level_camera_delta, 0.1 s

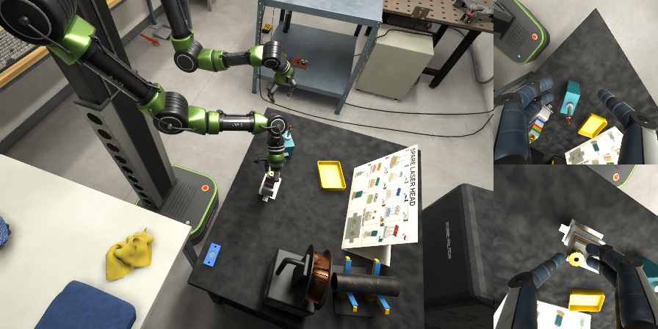R 132 888 554, -2 100 4, -21 -5 98, 31, tips 0 -24 146, 12 23 147, -12 23 147. L 183 800 917, 0 100 0, 92 0 39, 66, tips 0 42 145, 12 -41 147, -12 -41 147. Base. Camera 1054, 3 83 56, 100 -4 0

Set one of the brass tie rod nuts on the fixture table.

R501499500500576500499t500500500i500501500m500501500 L501500500500500500501t500500500i500499500m500499500 B500500500
